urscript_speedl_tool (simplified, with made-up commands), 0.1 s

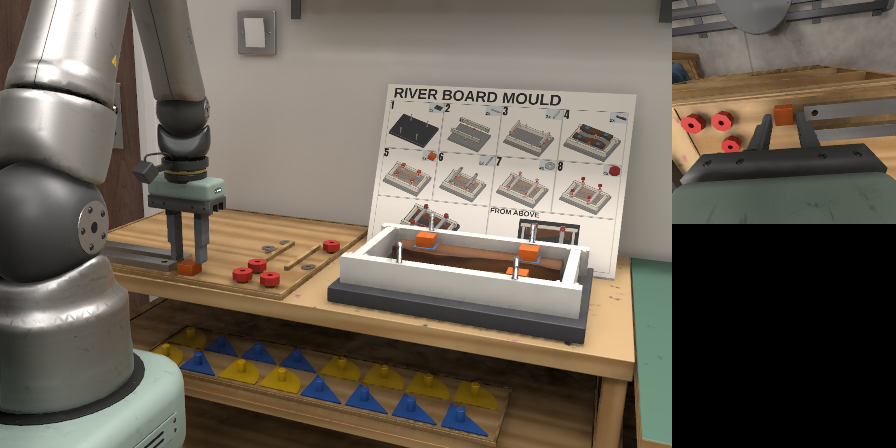R -224 335 1018, 0 100 0, -92 0 38, 34. Base. Camera 375, 0 27 96, 100 -2 0

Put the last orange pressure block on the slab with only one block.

speedl(in_tool([-0.001, 0.000, 0.040, 0.00, 0.00, 0.00]), a=5)
rq_move(176)
set_base([0.000, 0.000, 0.00])
